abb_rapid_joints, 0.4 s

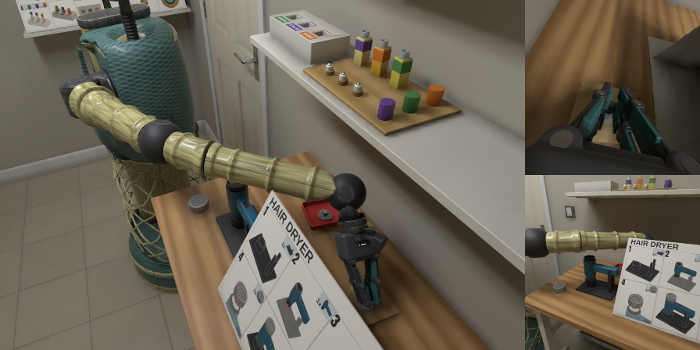R joints 97 -6 72 34 -107 -65 -114, 1127 81 908, 63 -21 -75, -31 -95 0, 12. Torso joints 506. Camera 1395 -347 1643, -65 41 -64, 56 83 -4
MoveAbsJ [97.2,-5.8,71.5,33.5,-107.1,-64.8,-114.4], vmax, fine, tool0;
g_MoveTo 12.5;
Set_torso [506.2];

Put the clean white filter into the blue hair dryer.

MoveAbsJ [100.3,-0.7,72.8,45.1,-108.5,-67.4,-111.1], vmax, fine, tool0;
g_MoveTo 0.0;
